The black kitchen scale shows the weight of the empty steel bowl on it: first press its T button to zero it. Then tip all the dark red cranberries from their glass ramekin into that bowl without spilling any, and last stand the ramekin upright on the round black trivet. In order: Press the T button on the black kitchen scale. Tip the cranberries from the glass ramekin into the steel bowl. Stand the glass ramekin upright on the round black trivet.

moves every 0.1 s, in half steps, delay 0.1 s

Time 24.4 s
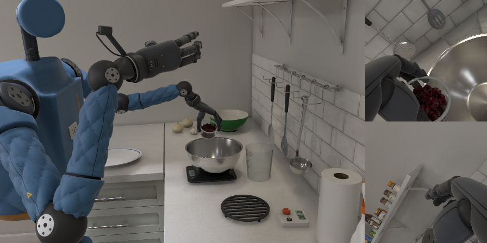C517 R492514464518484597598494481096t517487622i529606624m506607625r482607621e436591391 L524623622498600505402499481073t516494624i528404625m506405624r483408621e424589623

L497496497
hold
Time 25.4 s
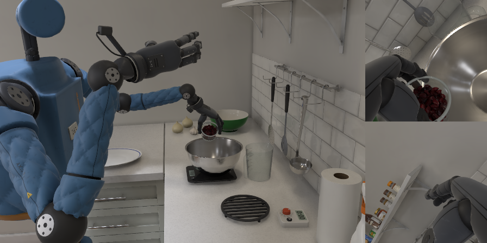C517 R492514464518484597598494481096t517487622i529606624m506607625r482607621e436591391 L525626622493597525400495494073t517494624i528404625m506405625r483408621e427588622

L504502491531518508500
L504500491531518508500
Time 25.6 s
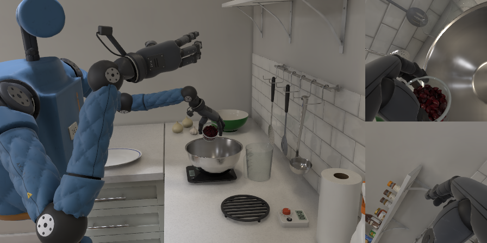C517 R492514464518484597598494481096t517487622i529606624m506607625r482607621e436591391 L526627621493593537400492500073t517494624i528403625m506405625r483408621e429588620

L504500491531518508500
L504498491532518506500
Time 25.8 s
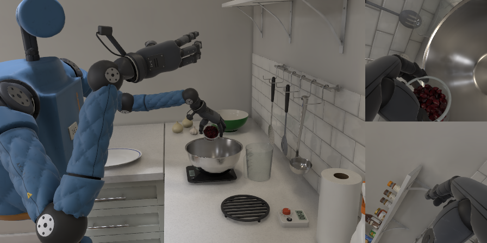C517 R492514464518484597598494481096t517487622i529606624m506607625r482607621e436591391 L527627621493587549401488506073t517494624i528403625m506405625r483408621e431587619

L503500488530516505500
L501500486530516505500t501471497i500516502m499511500
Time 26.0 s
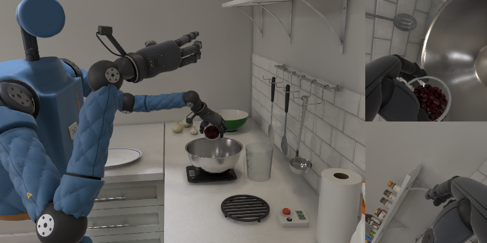C517 R492514464518484597598494481096t517487622i529606624m506607625r482607621e436591391 L527628620494580559402485511073t518494624i528403625m506405625r483408621e432587618

L501500486530516503500e513496491
L501498486530514503500
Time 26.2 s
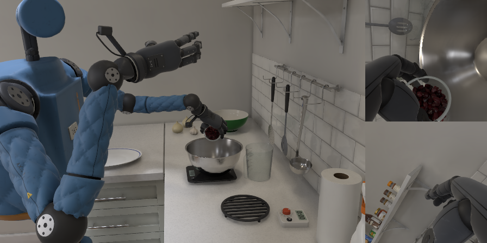C517 R492514464518484597598494481096t517487622i529606624m506607625r482607621e436591391 L528628619497573568403481515073t517494624i528403625m506405625r483408621e433588617

L501496488528512503500i500516502m499512500
L499494487528514503500i500516502m499512500
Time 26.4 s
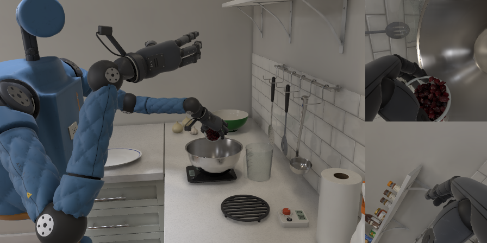C517 R492514464518484597598494481096t517487622i529606624m506607625r482607621e435591391 L529628618499565576404478518073t517494624i528403625m506405625r483408621e434587616

L499494485528514503500i500516502m499512500
L499496485529512501500i500516502m499512500
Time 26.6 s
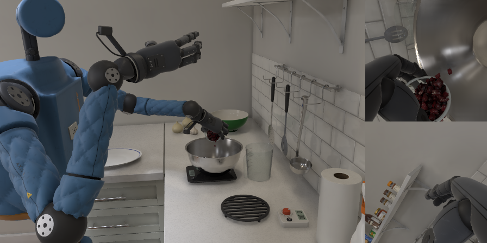C517 R492514464518484597598494481096t517487622i529606624m506607625r482607621e435591391 L529627617503556583406474521073t517494624i528403625m506405625r483408621e435587615

L497496487529512501500i500516501m499512499
L495492486529510501500i500516501m499512499
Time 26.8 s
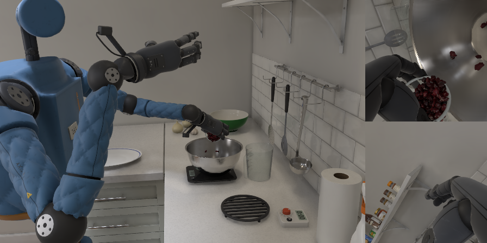C517 R492514464518484597598494481096t517487622i529606624m506607625r482607621e435591391 L529627616507546588407472522073t517494624i528404625m506405625r483408621e436588614

L495486486531510501500i500515502m499512500
L497484487531512499500i500514502m499512500
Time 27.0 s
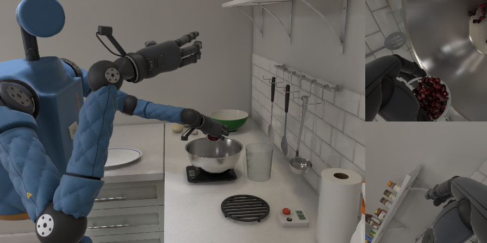C517 R492514464518484597598494481096t517487622i529606624m506607625r482607621e435591391 L529626614510536593408469522073t517494624i528405625m506405625r483408621e436589613

L497486487530510497500i500515502m499512500
L495486486530510497500t502468496i499520501m500513499r500502500
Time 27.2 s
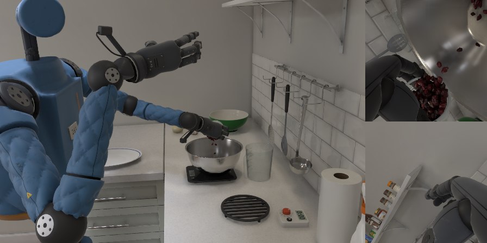C517 R492514464518484597598494481096t517487622i529606624m506607625r482607621e435591391 L529624613514525596409466522073t517494624i528404625m506405625r483408621e436589612

L493484486530510497500
L493480488530510497500
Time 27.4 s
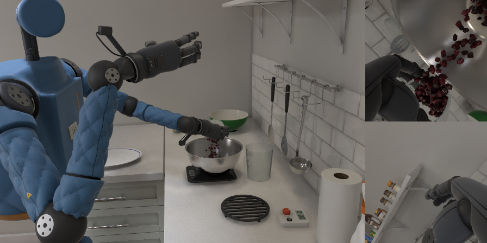C517 R492514464518484597598494481096t517487622i529606624m506607625r482607621e435591391 L529622611518514597409465522072t516494624i528405625m506405625r483409621e436590612

L493476488530508495500
L494474490531508493500t503467495r500502500
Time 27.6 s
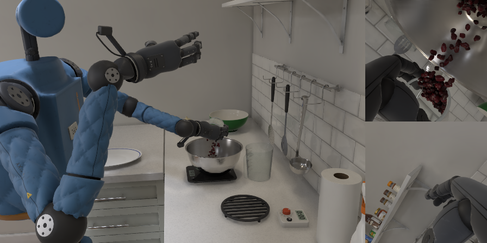C517 R492514464518484597598494481096t517487622i529606624m506607625r482607621e435591391 L529620610522502598409463521072t516494624i528406625m506405625r483409621e436590612

L494476490528508495500
L494482492522506495500
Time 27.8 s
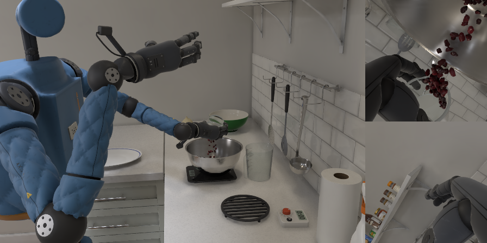C517 R492514464518484597598494481096t517487622i529606624m506607625r482607621e435591391 L529617609525490596409463520072t516494624i528406625m506405625r484411621e436590611

L495488495513504497500
L496492499
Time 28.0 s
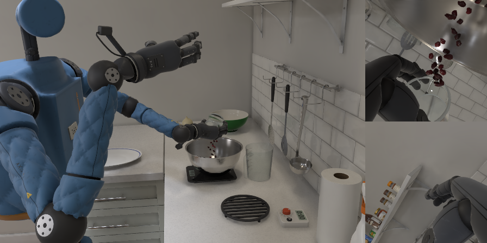C517 R492514464518484597598494481096t517487622i529606624m506607625r482607621e435591391 L528615608527483595409463519072t516494624i528406625m506405624r484411621e436590611

L498494501502500499500t502469496i499517501
hold
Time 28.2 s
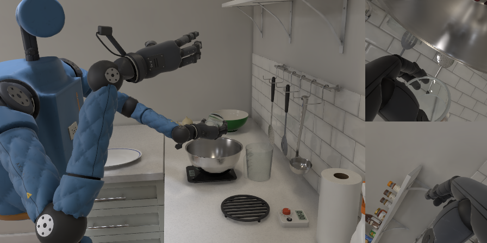C517 R492514464518484597598494481096t517487622i529606624m506607625r482607621e435591391 L528614608527482595409463519072t516494624i528406625m506405624r484411621e436590612

Lt502470497i499516501m500511500
L496498499t503471497i499515501
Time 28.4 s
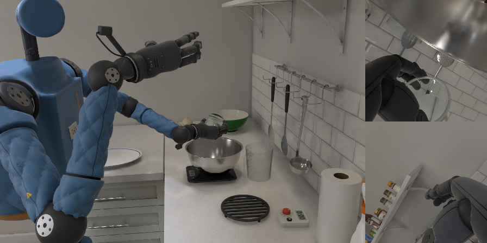C517 R492514464518484597598494481096t517487622i529606624m506607625r482607621e435591391 L528614608527481594409463519072t516495624i528407625m506405624r484411621e436590612

hold
L496498501t503472497
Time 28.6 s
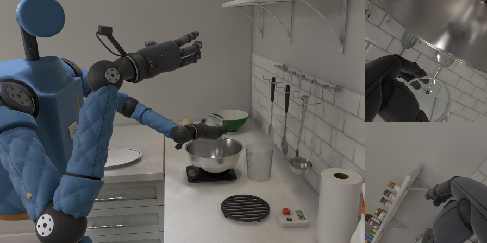C517 R492514464518484597598494481096t517487622i529606624m506607625r482607621e435591391 L528615608527481594409463519072t516495624i528407625m506405625r484411621e436590612

hold
hold
hold
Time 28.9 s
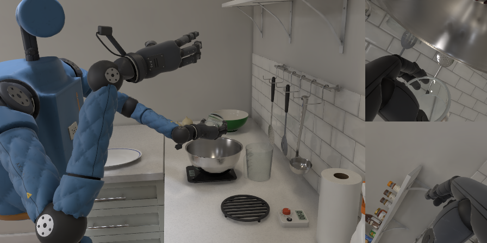C517 R492514464518484597598494481096t517487622i529606624m506607625r482607621e435591391 L528615608527481595409463519072t516495624i528407625m506405625r484411621e436590612

L500496490496498499500
L503494478490496498500e516498483
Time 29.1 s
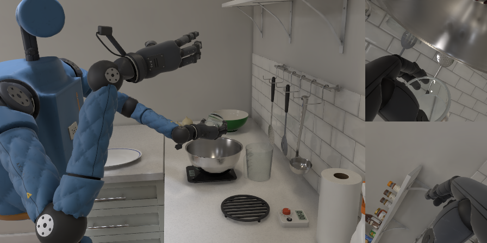C517 R492514464518484597598494481096t517487622i529606624m506607625r482607621e435591391 L528615608527482595409463519072t516495624i528407625m506405625r484411621e436590612

L506492467482494498500
L508492461474492496500t503473498i499514501
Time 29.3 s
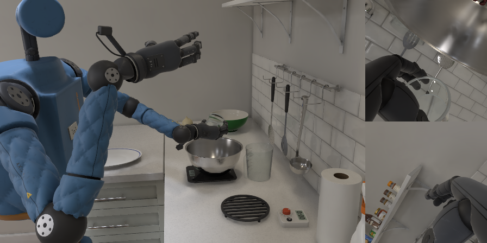C517 R492514464518484597598494481096t517487622i529606624m506607625r482607621e435591391 L529615605525486596408465519072t516495624i528407625m506405625r484411621e437590610

L509492457470490495500
L509492455467490494500
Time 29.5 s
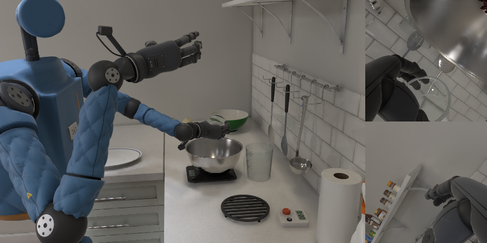C517 R492514464518484597598494481096t517487622i529606624m506607625r482607621e436591391 L530614600521496598407469519072t516495624i528407625m506406625r484411621e439591607

L510492453465490493500
L512494453467490494500t502471497
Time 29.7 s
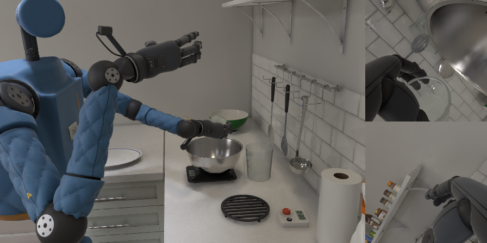C517 R492514464518484597598494481096t517487622i529606624m506607625r482607621e436591391 L531614595517509598406473519072t516495624i528407625m506406625r484411621e442591603

L512496453467490494500
L510496453467488494500
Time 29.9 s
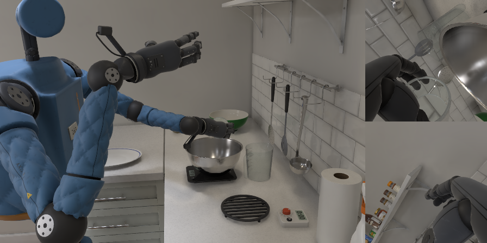C517 R492514464518484597598494481096t517487622i529606624m506607625r482607621e435591391 L533615590514521597404478518072t516495624i528407625m506406625r484411621e444592598

L510496453467488494500
L512498453465490493500
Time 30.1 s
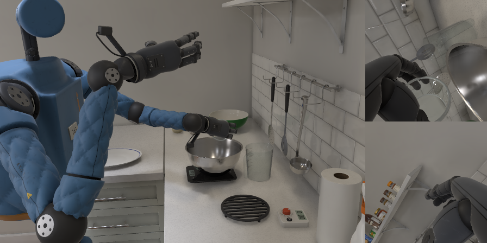C517 R492514464518484597598494481096t517487622i529606624m506607625r482607621e435591391 L534615584510534594403483516072t516495624i528407625m506406625r484411621e446592594

L512500453465490493500
L510502453467490494500
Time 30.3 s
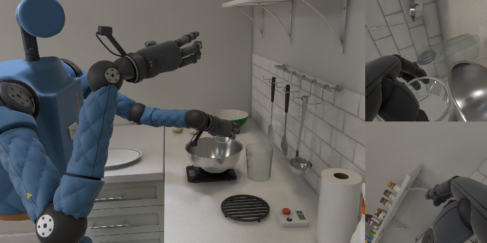C517 R492514464518484597598494481096t517487622i529606624m506607625r482607621e435591391 L536616579507546589402487514072t516495624i528407625m506406625r484411621e448592589

L509504455467490494500e514494466
L509504455467490494500
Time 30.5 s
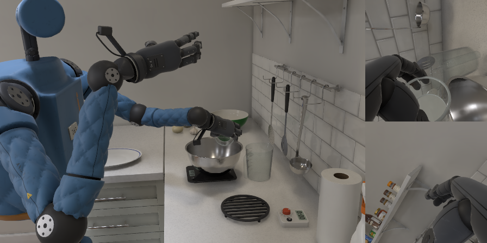C517 R492514464518484597598494481096t517487622i529606624m506607625r482607621e435591391 L537617573505557582401491512072t516495624i528407625m506406625r484411621e449592585

L511504457465490493500
L511508457465490493500
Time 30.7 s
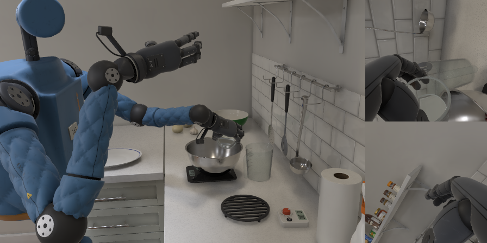C517 R492514464518484597598494481096t517487622i529606624m506607625r482607621e435591391 L538618568503567574401495509072t516495624i528407625m506406625r484411621e450592582

L509510457467488494500
L508510459467488494500
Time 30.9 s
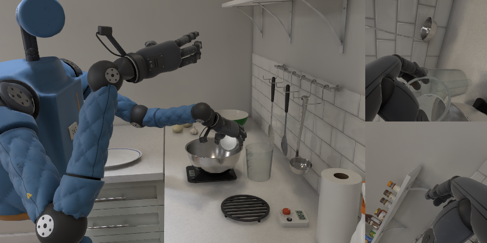C517 R492514464518484597598494481096t517487622i529606624m506607625r482607621e435591391 L540620563502577564400498505072t516495624i528407625m506406625r484411621e451592579

L508512461467490494500
L508514461467490494500
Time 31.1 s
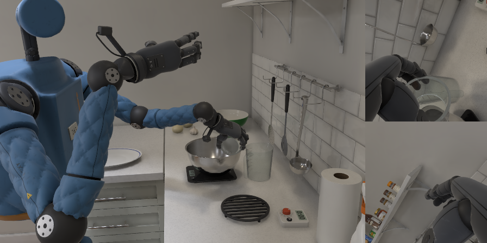C517 R492514463518484597598494481096t517487622i529606624m506607625r482607621e435591391 L541622558501584554400501500072t516495624i528407625m506406625r484411621e451592575

L508516461465490493500
L507516465465490493500
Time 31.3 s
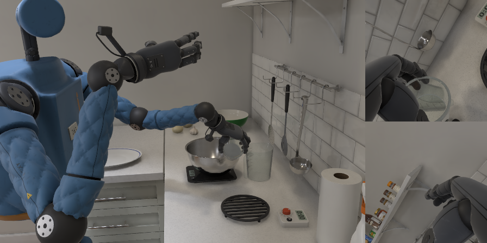C517 R492514463518484597598494481096t517487622i529606624m506607625r482607621e435591391 L542624553501591542400503496072t516495624i528407625m506406625r484411621e451593573

L506518467467490494500
L506520467467488494500
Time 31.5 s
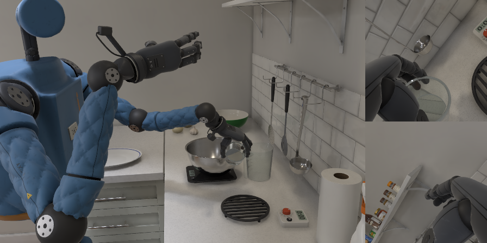C517 R492514463518484597598494481096t517487622i529606624m506607625r482607621e435591391 L543626549501595533400504492072t516495624i528407625m506406625r484411621e451594571

L506522467465488493500
L505524470465490493500
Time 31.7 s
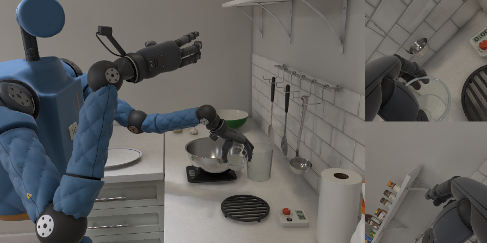C517 R492514463518484597598494481096t517487622i529606624m506607625r482607621e435591391 L545629544503599517401505486072t516495624i528407625m506406625r484411621e450595569

L505526472467490494500
L504526474467488494500
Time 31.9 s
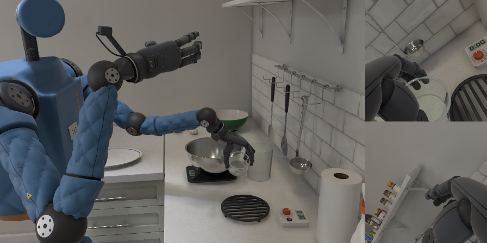C517 R492514463518484597598494481096t517487622i529606624m506607625r482607621e435591391 L546633540505600503402505481072t516495624i528407625m506406625r484411621e449597567

L504528476467488494500
L501532478467490494500
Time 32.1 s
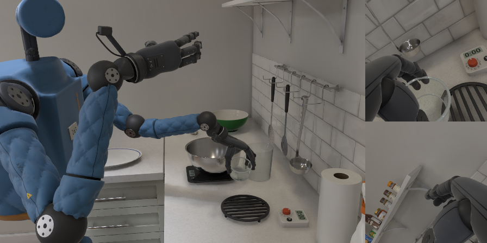C517 R492514463518484597598494481096t517487622i529606624m506607625r482607621e435591391 L547636536507599491403505476072t516495624i528407625m506406625r484411621e447598566

L501532480465490493500
L502534482465490493500
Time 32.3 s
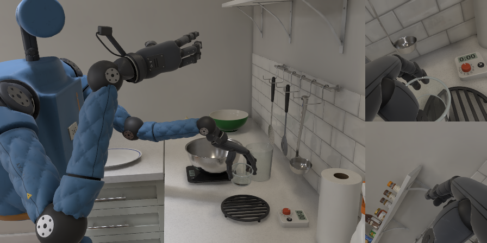C517 R492514463518484597598494481096t517487622i529606624m506607625r482607621e435591391 L547640533510597478404503472072t516495624i528407625m506406625r484411621e445600565

L502538482468490494500e493510496
L502542484474490496500e498504501
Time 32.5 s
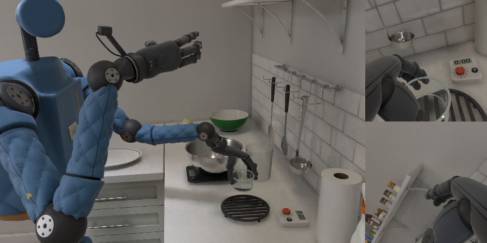C517 R492514463518484597598494481096t517487622i529606624m506607625r482607621e435591391 L548644530513593466405502468072t516495624i528407625m506406625r484411621e443602564

L501536488486494497500e503496503
L500526494
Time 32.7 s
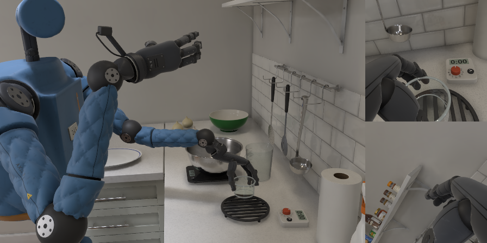C517 R492514463518484597598494481096t517487622i529606624m506607625r482607621e436591391 L549649528516590459407500464072t516495624i528407625m506406625r484411621e443603564

L499512498
hold
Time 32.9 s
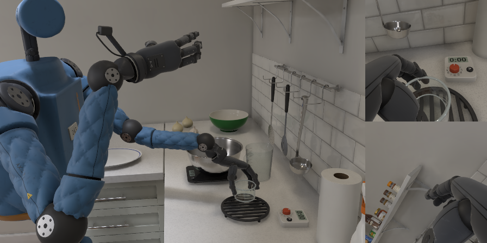C517 R492514463518484597598494481096t517487622i529606624m506607625r482607621e436591391 L549652527516589458407500464072t516495624i528407625m506406625r484411621e443603564

hold
hold
hold
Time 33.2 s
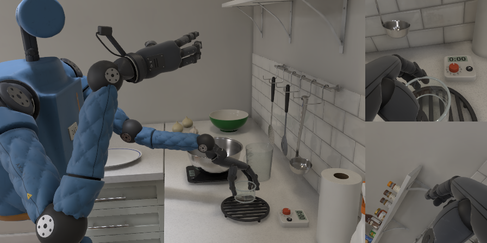C517 R492514463518484597598494481096t517487622i529606624m506607625r482607621e436591391 L549652527516589458407500464072t516495624i528407625m506406625r484411621e443602564

hold
L497494503
hold
L497496503
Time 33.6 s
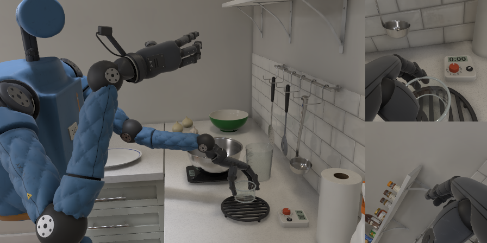C517 R492514463518484597598494481096t517487622i529606624m506607625r482607621e436591391 L549652527516589458407501464072t516495624i528407625m506406625r484411621e443602564

hold
hold
L498506501
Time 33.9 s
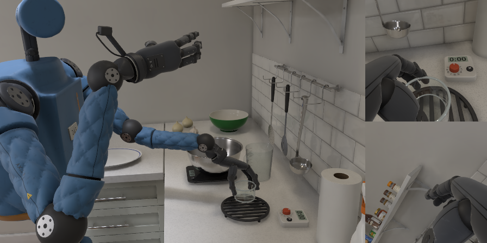C517 R492514463518484597598494481096t517487622i529606624m506607625r482607621e436591391 L549652527516589458407500464072t516495624i528407625m506406625r484411621e443602564

L498516501
L498524501e511490499
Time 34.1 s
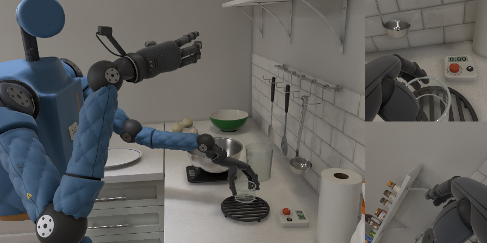C517 R492514463518484597598494481096t517487622i529606624m506607625r482607621e436591391 L549653528516589458407500464072t516495624i528407625m506406625r484411621e444602564

L498526501e514486503
L497524503
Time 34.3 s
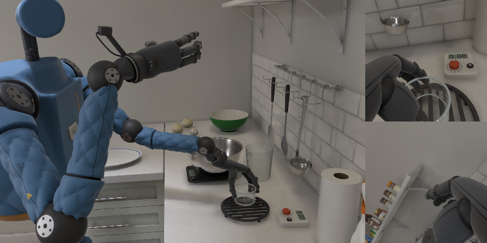C517 R492514463518484597598494481096t517487622i529606624m506607625r482607621e436591391 L549656527516590458407501464072t516495624i528407625m506406625r484411621e444602564

L495518503
L496510501
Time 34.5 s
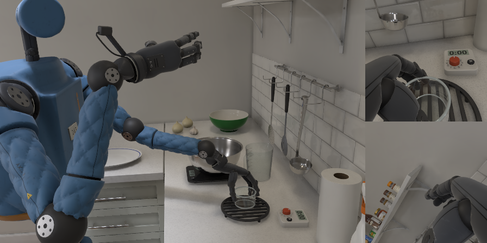C517 R492514463518484597598494481096t517487622i529606624m506607625r482607621e436591391 L549659528516590459407500464072t516495624i528407625m506406625r484411621e445601564

L498506501
L497504503
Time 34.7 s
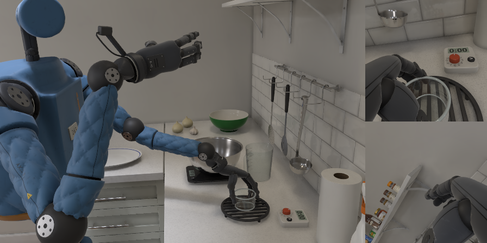C517 R492514463518484597598494481096t517487622i529606624m506607625r482607621e436591391 L549661527516589458407501464072t516495624i528407625m506406625r484411621e445600563

hold
hold
